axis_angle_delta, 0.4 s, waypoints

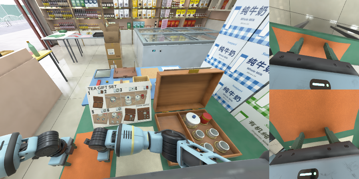R 317 126 14, 0 0 -100, 100 -2 0, 70. L 321 334 13, 0 1 -100, 100 -2 0, 70. Base. Head -6 42. Camera 163 -9 632, 74 -7 -67, -10 -100 0

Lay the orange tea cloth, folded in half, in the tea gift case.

right position: 0.0 0.0 -0.1; gripper: 5.9
left position: 0.0 0.1 -0.1; gripper: 5.9
base: 0.0 0.0 0.0
